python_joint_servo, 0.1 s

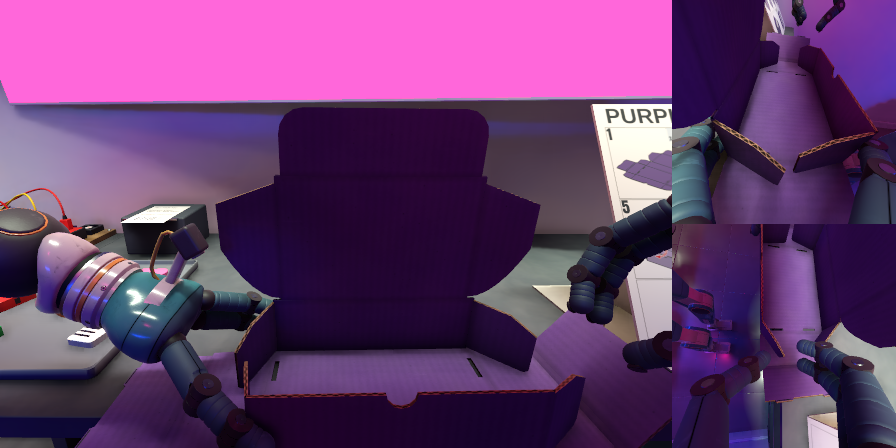R joints 70 89 -69 124 103 -45 39, 407 -206 106, 16 51 -85, 98 3 21, 28, tips 0 -23 145, 12 22 147, -12 22 147. L joints 54 55 -59 94 129 -43 17, 448 51 35, -2 -89 -46, -100 -2 8, 126, tips 0 84 140, 12 -72 146, -12 -66 146. Torso joints 470. Base. Head 0 17. Camera 201 0 245, 96 0 -30, 0 -100 0
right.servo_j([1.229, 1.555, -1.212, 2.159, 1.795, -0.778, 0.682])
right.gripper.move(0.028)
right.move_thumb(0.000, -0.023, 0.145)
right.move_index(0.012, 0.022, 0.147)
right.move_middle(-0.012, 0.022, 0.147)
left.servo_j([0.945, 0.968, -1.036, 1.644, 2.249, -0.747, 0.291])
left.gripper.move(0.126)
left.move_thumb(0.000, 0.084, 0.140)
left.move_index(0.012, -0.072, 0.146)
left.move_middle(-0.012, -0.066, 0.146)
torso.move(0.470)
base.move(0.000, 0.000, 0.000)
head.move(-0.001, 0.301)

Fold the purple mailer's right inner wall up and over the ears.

right.servo_j([1.224, 1.552, -1.213, 2.157, 1.793, -0.776, 0.679])
right.move_index(0.012, 0.023, 0.146)
left.servo_j([0.945, 0.967, -1.036, 1.643, 2.250, -0.748, 0.291])
left.gripper.move(0.122)
left.move_thumb(0.000, 0.075, 0.145)
left.move_middle(-0.012, -0.050, 0.149)
